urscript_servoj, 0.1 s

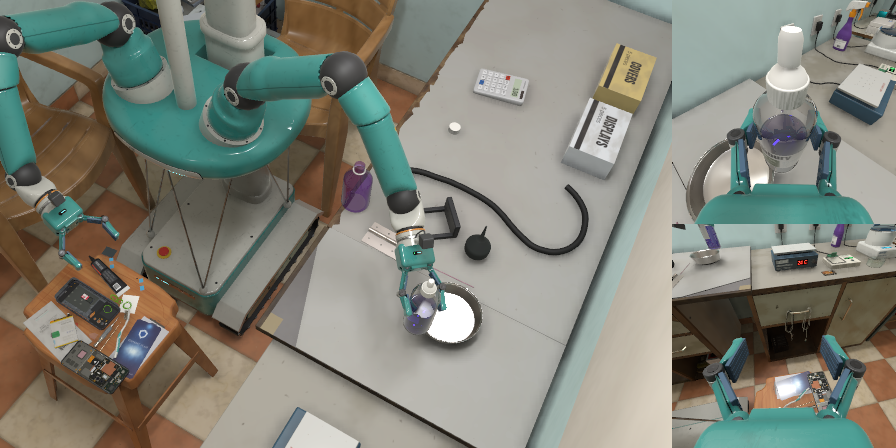R joints -10 56 100 -90 -46 28, 538 121 109, 16 93 -34, 98 -17 0, 90. L joints 77 27 97 -56 -41 29, 323 795 161, 72 61 -34, 65 -76 0, 59. Torso joints 480. Camera 995 888 1403, -51 -23 -83, -49 87 5
servoj([-0.1744, 0.9757, 1.7422, -1.5658, -0.7945, 0.4836]) # right
rq_move(17) # right
servoj([1.3508, 0.4670, 1.6927, -0.9793, -0.7204, 0.5061]) # left
rq_move(98) # left
set_torso([0.480])

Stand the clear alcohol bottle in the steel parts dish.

servoj([1.4165, 0.4782, 1.6631, -0.9492, -0.7107, 0.5192]) # left
rq_move(129) # left
